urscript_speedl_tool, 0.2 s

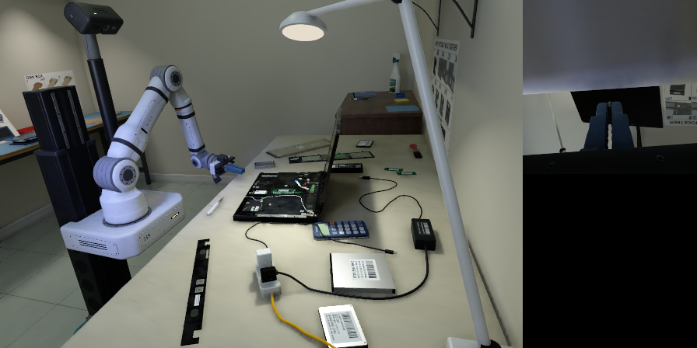R -125 469 1310, 81 11 -57, 58 -6 81, 4. Base. Camera 505, -3 35 94, 100 9 0

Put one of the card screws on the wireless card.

speedl(in_tool([-0.067, -0.044, 0.074, 0.95, 0.22, 0.59]), a=5)
rq_move(240)
set_base([0.000, 0.000, 0.00])
